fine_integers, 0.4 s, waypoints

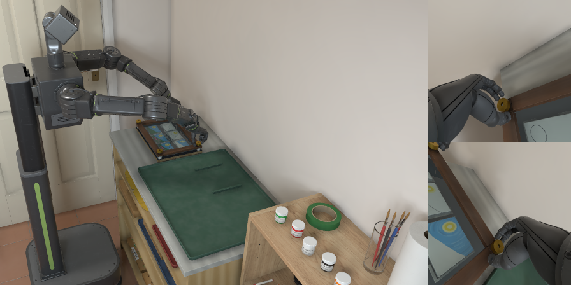R 637 -152 893, -2 -1 -100, 94 35 -2, 31, tips 13 17 104, 20 61 105, 5 61 105, -8 34 53, -18 33 48. L 637 158 895, 0 -1 -100, -94 -33 1, 31, tips 12 -18 104, 20 -61 105, 5 -61 105, -8 -34 54, -18 -33 47. Base. Camera -143 -1773 2000, 40 75 -52, 90 -44 6
63675,-15219,89299,-17851,-25742,259,3081,1262,1735,10398,1990,6092,10493,496,6060,10479,-829,3427,5268,-1817,3340,4780,63723,15751,89542,25532,-18163,6,3063,1197,-1785,10426,1962,-6116,10482,509,-6099,10495,-827,-3422,5358,-1841,-3331,4742,0,0,0

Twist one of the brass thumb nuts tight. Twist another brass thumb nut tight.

64002,-15275,89498,-8832,-30173,96,3053,1202,1704,10399,1987,6100,10491,447,6021,10465,-830,3430,5446,-1820,3344,4878,63690,15823,89470,30162,-8853,-34,3073,1213,-1720,10428,1960,-6121,10480,508,-6191,10543,-826,-3423,5536,-1800,-3286,4948,-2,-13,-1
